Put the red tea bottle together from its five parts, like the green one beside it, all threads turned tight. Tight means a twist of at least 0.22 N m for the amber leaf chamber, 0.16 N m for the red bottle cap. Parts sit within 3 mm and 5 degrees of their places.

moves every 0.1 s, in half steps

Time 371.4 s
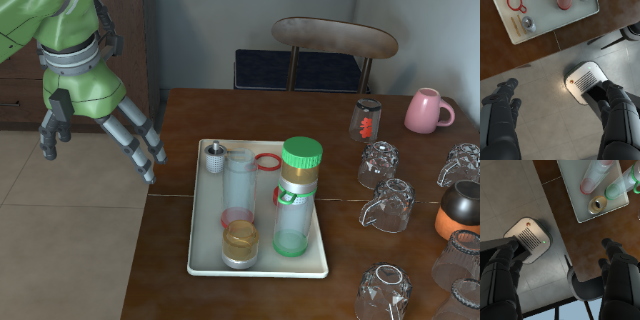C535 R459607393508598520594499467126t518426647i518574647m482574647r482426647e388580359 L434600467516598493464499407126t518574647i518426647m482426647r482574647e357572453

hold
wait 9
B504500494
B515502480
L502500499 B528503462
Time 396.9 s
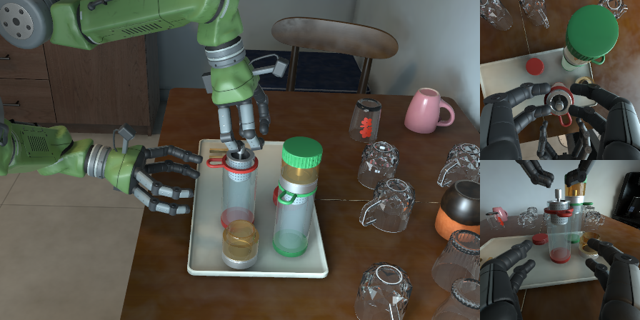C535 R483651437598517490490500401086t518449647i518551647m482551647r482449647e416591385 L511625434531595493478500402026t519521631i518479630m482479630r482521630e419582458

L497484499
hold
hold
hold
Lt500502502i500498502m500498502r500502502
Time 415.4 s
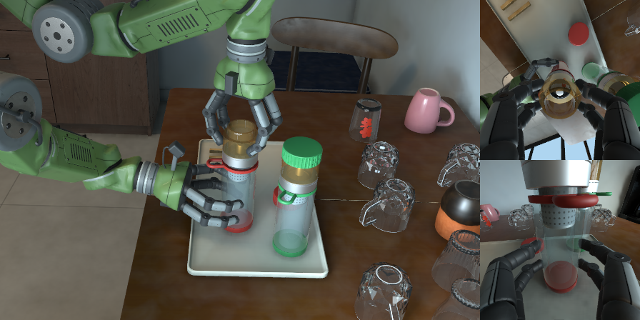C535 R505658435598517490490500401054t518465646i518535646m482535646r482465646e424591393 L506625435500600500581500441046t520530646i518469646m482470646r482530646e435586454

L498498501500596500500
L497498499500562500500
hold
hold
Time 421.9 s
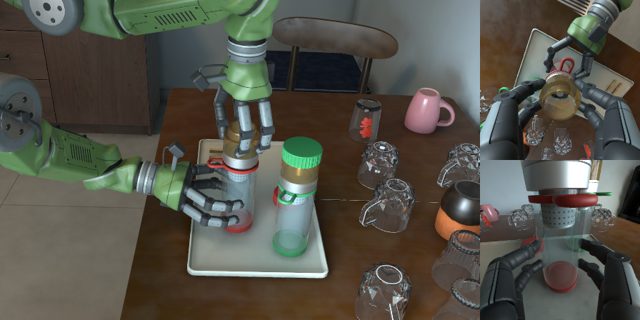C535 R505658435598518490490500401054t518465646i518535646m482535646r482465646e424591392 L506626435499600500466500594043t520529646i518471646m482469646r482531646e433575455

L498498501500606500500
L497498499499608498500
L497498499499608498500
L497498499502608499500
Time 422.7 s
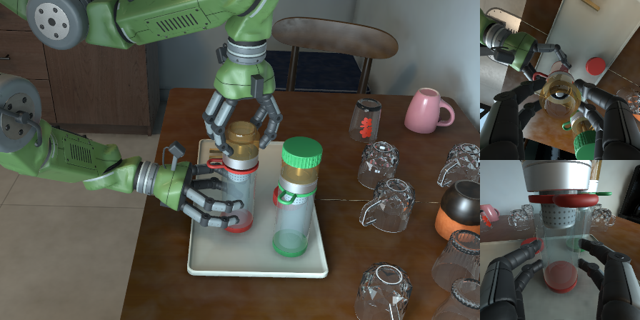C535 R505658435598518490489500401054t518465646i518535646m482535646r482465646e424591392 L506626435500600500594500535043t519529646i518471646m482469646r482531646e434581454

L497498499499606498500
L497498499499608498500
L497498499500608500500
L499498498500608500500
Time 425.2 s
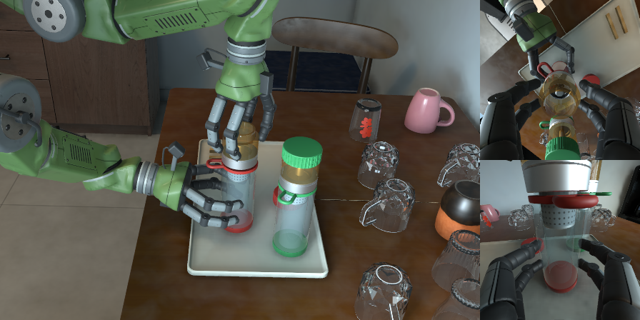C535 R505658435598517490490500401054t518465647i518535646m482535646r482465646e424591392 L506626435500600500550500587059t519537647i518462646m482462646r482537646e433578455

L499498498500386500500
L497500499500388500500
L498500501500388500500
L498498501500386500500
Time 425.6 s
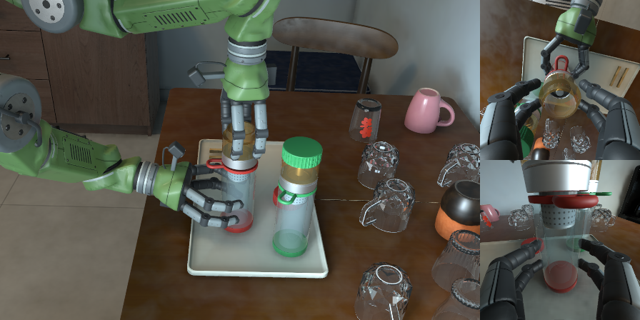C535 R505658435598517490490500401054t518465647i518535646m482535646r482465646e424591392 L506626435500600500470500596059t519537647i518462646m482462646r482537646e432574455

L497498499500386500500
L497498499502386499500
L497498499502388499500e498488501
L497498499499388498500
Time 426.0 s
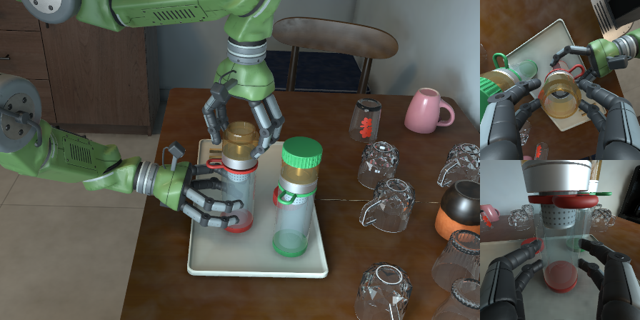C535 R505658435598517490490500401054t518465647i518535646m482535646r482465646e424591392 L506626435500600500415499552059t519537647i518462646m482462646r482537646e432570455

L497498499499386498500
L497498499500386500500
L497500499500386500500
L497498499500386500500
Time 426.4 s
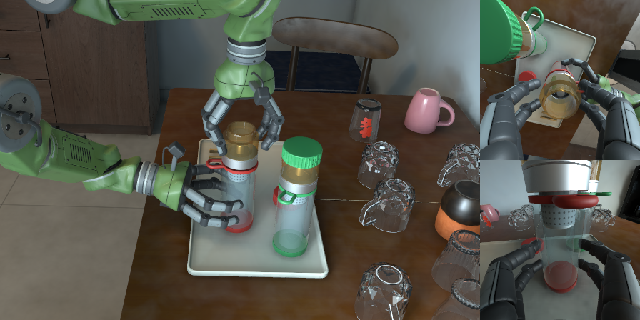C535 R505658435598517490490500401054t518465647i518535646m482535646r482465646e424591392 L506626435500600500407500462059t519537647i518462646m482462646r482537646e432566455

L497498499500388500500e500498500
L500498500500388500500
Re499500498 L500498500500386500500e502508499
L497498499502386499500
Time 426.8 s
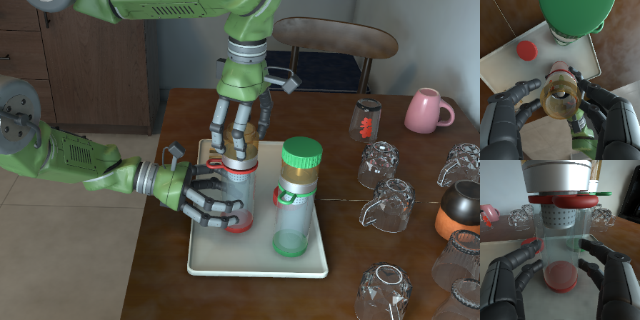C535 R505658435598517490490500401054t518465647i518535646m482535646r482465646e424591392 L506626435500600500465500406059t519537647i518462646m482462646r482537646e432566455

L497500499502394499500
L497498499500432500500
L497498499499474498500
hold
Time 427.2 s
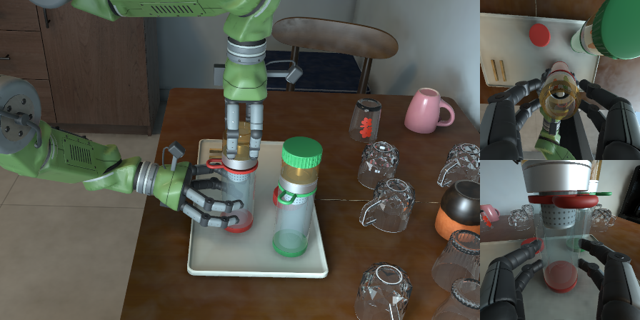C535 R505658435598517490490500401054t518465647i518535646m482535646r482465646e424591392 L506626435500600500505500400059t519537647i518462646m482462646r482537646e431564455

L497498499500500500500
hold
hold
Lt500497500i500503500m500503500r500497500
L497500499500502500500t500495500i500505500m500505500r500495500
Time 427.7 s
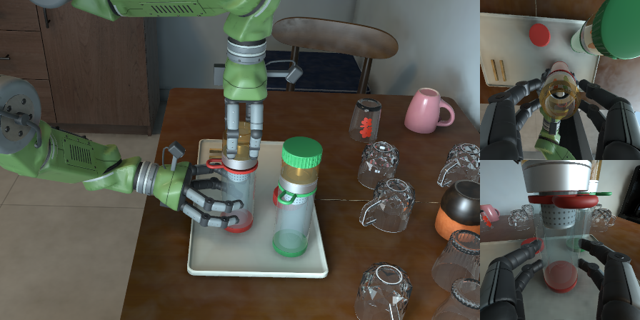C535 R505658435598517490490500401054t518465647i518535646m482535646r482465646e424591392 L506626435500600500504500400056t519536647i518464646m482463646r482536646e431564455

Lt500495500
L497498499500508500500t500495500i500505500m500505500r500495500
L497498499500544500500t500495500i500505500m500505500r500495500
L497498499500582500500t500500499m500499500r500500501
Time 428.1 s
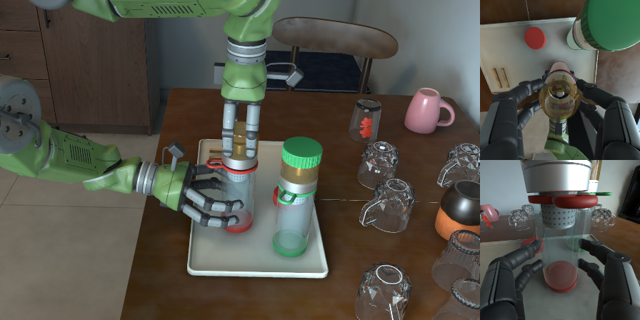C535 R505658435598517490490500401055t518465647i518535646m482535646r482465646e424591392 L506626435500600500483500401048t519532647i518468647m482467647r482533647e432565455

L498498501500602500500t500491498i500512498m500512498r500488498
L498500501499608498500t500482495i500524493m500524493r500475493
L497500499499608498500t500475492i500533488m500534488r500465487
L497498499500608500500
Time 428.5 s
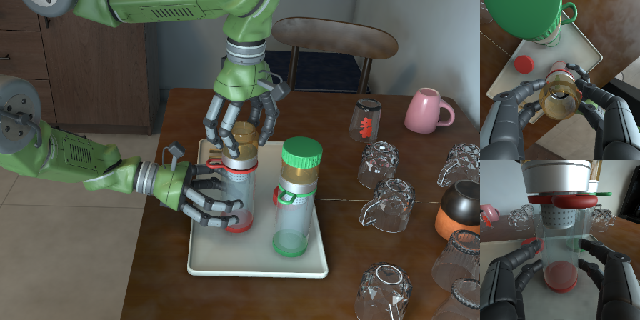C535 R505658435598517490490500401055t518465647i518535646m482535646r482465646e424591392 L506626435500600500419500441044t519529646i518470646m482469646r482531646e431568455

L499498498500610500500t499477492r500467488
L500498500500610500500
L498498501500608500500
L497498499500608500500
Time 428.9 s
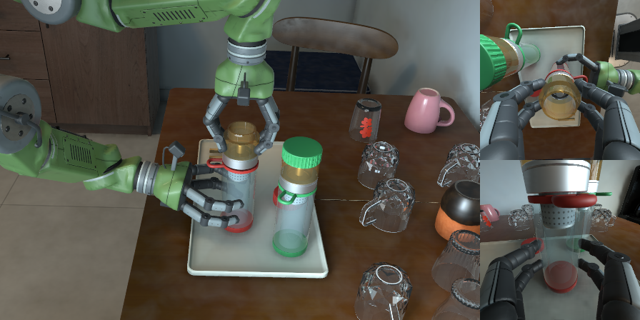C535 R505658435598517490490500401055t518465647i518535646m482535646r482465646e424591392 L506626435500600500400500507044t519529646i518470646m482469646r482530646e432570455

L497498499500608500500
L497498499500608500500
L497498499500608500500
R497498499 L498498501500608500500
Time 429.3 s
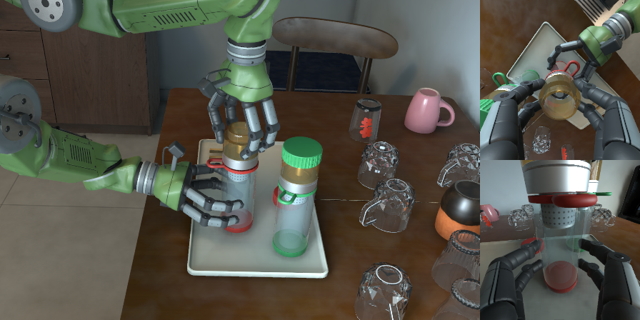C535 R505658435598517490490500401055t518465647i518535646m482535646r482465646e424591392 L506626435500600500442500581044t519529646i518470646m482469646r482530646e432573455

L500498500500610500500
L499498498500610500500
L497498499500608500500
L497498499499608498500
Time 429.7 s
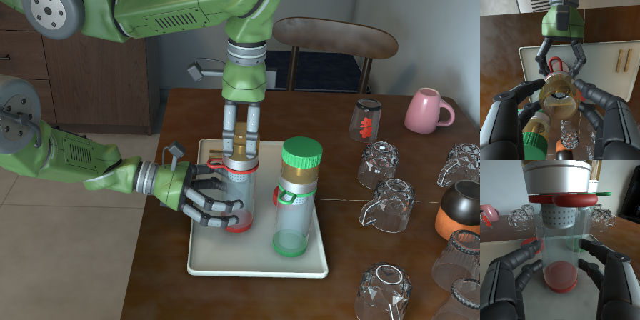C535 R505658435598518490490500401055t518465647i518535646m482535646r482465646e424591392 L506626435499600500517500599044t519529646i518470646m482469646r482530646e433576455

L497498499499608498500
L497498499500608500500
L497498499500608500500
L499498498500604500500
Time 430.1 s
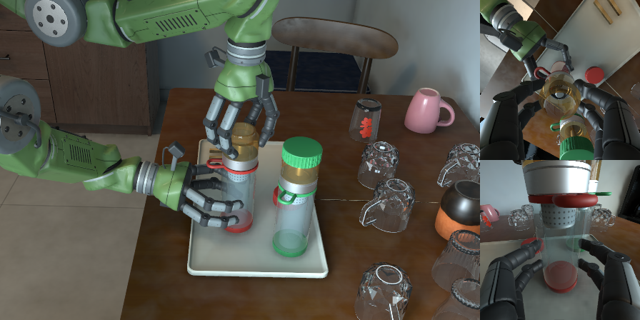C535 R505658435598517490490500401054t518465647i518535646m482535646r482465646e424591392 L506626435500600500582501558044t519529646i518470646m482469646r482530646e433579455

L499498498502578499500
L497498499501548497500
L497498499499532498500
L498498501500530500500
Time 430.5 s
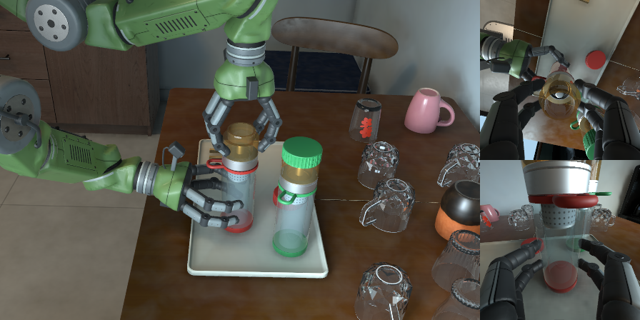C535 R505658435598517490490500401054t518465647i518535646m482535646r482465646e424591392 L506626435500600500597500525044t519529646i518470646m482469646r482530646e433581454

L500498500500530500500
L497498499500530500500
L497498499500530500500
L497498499500530500500
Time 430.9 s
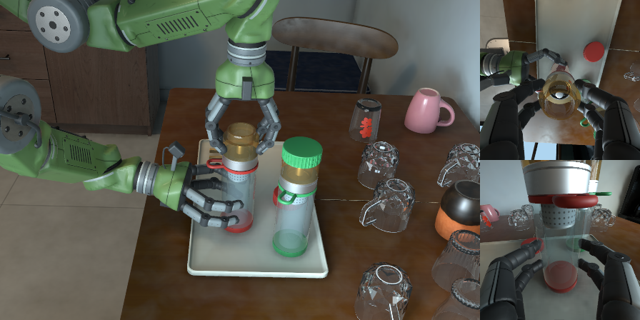C535 R505658435598517490490500401054t518465647i518535646m482535646r482465646e424591392 L506626435499600500600501503044t519529646i518470646m482469646r482530646e434582454

L497498499499530498500
L497498499499530498500
L497498499500530500500
L499498498500530500500
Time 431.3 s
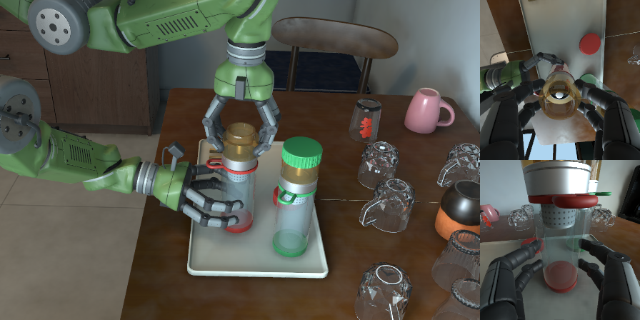C535 R505658435598517490490500401054t518465647i518535646m482535646r482465646e424591392 L506627435500600500599500483044t519529646i518470646m482469646r482530646e434583454

L499498498502530499500
L497498499502530499500
L497498499500530500500
L497498499499530498500t499478493i501532488m501533488r501468488
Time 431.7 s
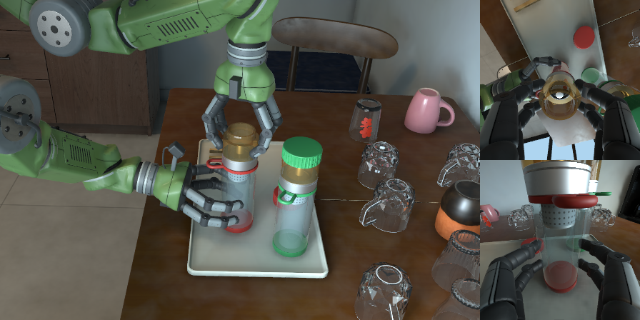C535 R505658435598517490489500401054t518465647i518535646m482535646r482465646e424591392 L506627435500600500592500460044t519529646i518470646m482469646r482530646e434583454

L498498501499530498500
L497498499500530500500
L497498499500530500500i501532488m501533488r501468488
L497498499500530500500i501532488m501533488r501467488
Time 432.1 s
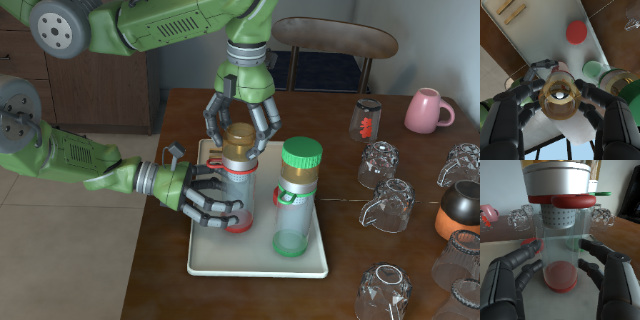C535 R505658435598517489489500401054t518465647i518535646m482535646r482465646e424591392 L506627435500600500581500441044t519529646i518470646m482469646r482531646e434584454

L497498499500532500500i501532488m501533488r501467488
Ri500467491m500467489 L497498499500530500500i501532488m501533488r501467487
R497498499500500500500 L497498499500500500500i501533488m501533488r501467487
Ri500468491r500535489 Lt498479493i501533488m501532489r501467488
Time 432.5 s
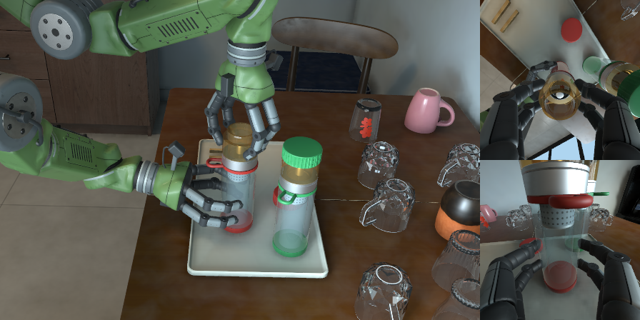C535 R505658435598517488487500401054t518464647i518534646m482534645r482464647e424591393 L506627435500600500576500435043t519529646i518470646m482469646r482530646e434585454

Li501532488m501533488r501467488
Li502532488m502533488r502468488
Li502532488m502533489r502468488
Lt499479494i501531489m501531490r501469489
Lt499490497i501515496m501516496r501484496
Lt500501500i500500501m500501500r500500501
L497498499500500500500i500499500m500499500r500501500
Lt500501500i500499500m500499500r500501500
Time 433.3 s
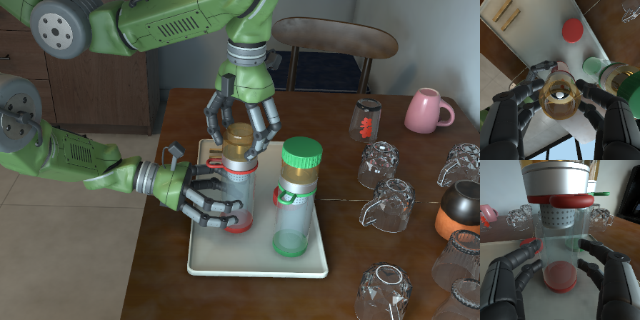C535 R505658435598517488488500401054t518464647i518534646m482534645r482464647e424591392 L506626435500600500576500435048t519531646i518468647m482467646r482532647e434584454

L498500501500486500500t500501500i500499500m500498500r500501500
L498500501500466500500t500503500i500498500m500497500r500503500
L497498499500442500500t500506500i500495500m500495500r500505500
L497498499500422500500t499505500r500505500
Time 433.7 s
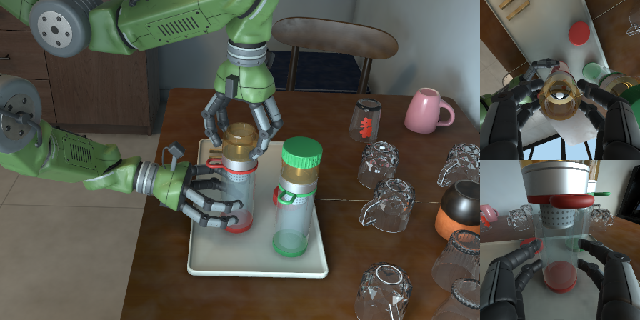C535 R505658435598517489489500401054t518464647i518534646m482534645r482464647e424591392 L506627435499600500589501455053t519534646i518466647m482464646r482535647e434583454

L497498499502412499500i500497500m500499500r500503500
L498500501502410499500r500501500
L499498498499410498500
L497498499500408500500
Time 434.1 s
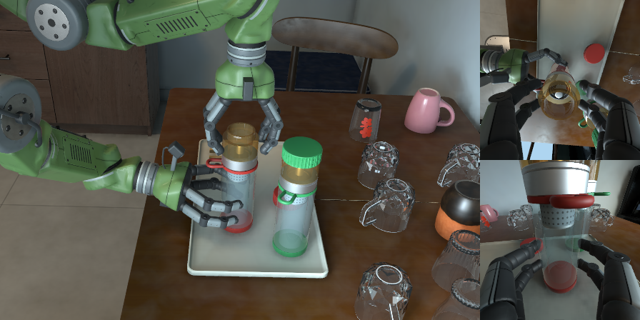C535 R505658435598517489489500401054t518464647i518534646m482534645r482464647e424591392 L506627435500600500598500518059t518537646i518463647m482462646r482538647e433581454

L497498499500408500500
L497498499500410500500
L498500501500432500500
L498498501500468500500
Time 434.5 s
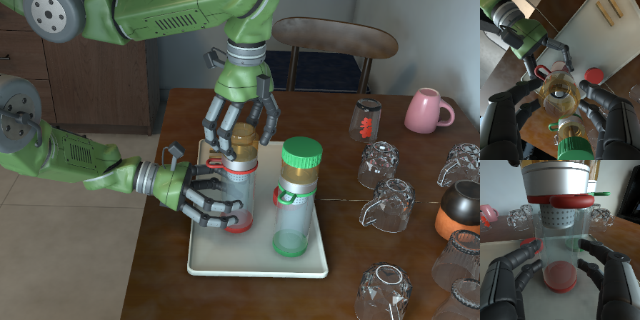C535 R505658435598517489489500401054t518464647i518534646m482534645r482464647e424591392 L506626435500600500571500571059t518537646i518463647m482463646r482538647e433578455

L497500499500492500500
hold
Li500501500r500499500
Lt500495500i500505500m500505500r500495500
hold
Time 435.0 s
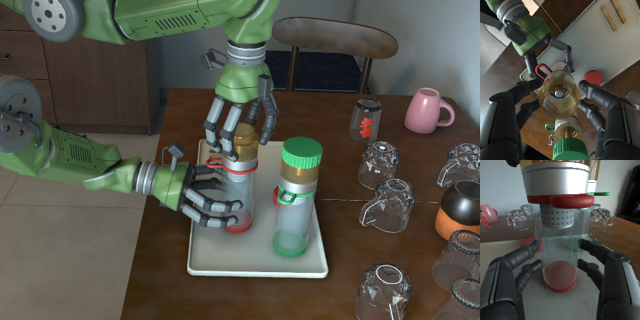C535 R505658435598517489489500401054t518464647i518534646m482534645r482464647e424591392 L506627435500600500568500573054t518535646i518465647m482465646r482536647e433578455

Lt500495500i500505500m500505500r500495500
L498498501500502500500t500495500i500505500m500505500r500495500
L498498501500510500500t500499500i500499500m500505500r500495500
L497498499500520500500t500499500i500503500m500502500r500498500
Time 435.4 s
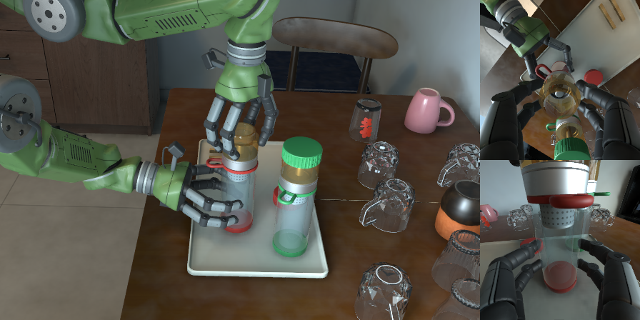C535 R505658435598517489488500401054t518464647i518534646m482534645r482464647e424591392 L506627435500600500571501570051t518532647i518466647m482468647r482532647e433578455

L497498499500528500500t500490498i500517496m500515497r500485496
Rt500525493i500469491m500468490 L497498499500532500500t500481495i500530491m500526492r500473491
L497498499500534500500t500476492i500535487m500533488r500467487
L498498501499534498500m500531488r500468488e502512499
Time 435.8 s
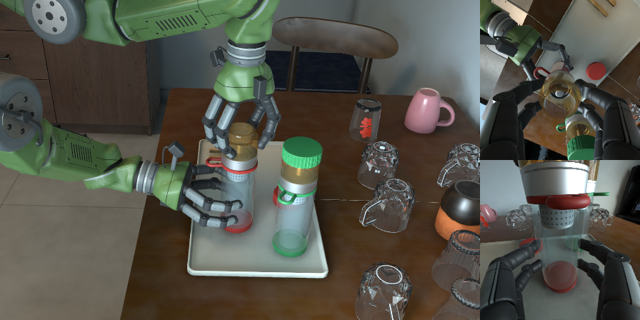C535 R505658435598518487487500401054t518464647i518534646m482534645r482464647e424591393 L506627435499600500585501553045t520530646i518469646m482471646r482529646e433578455

R497498499500500500500 L497498499500494500500
L497498499t498479493r500469489
hold
hold
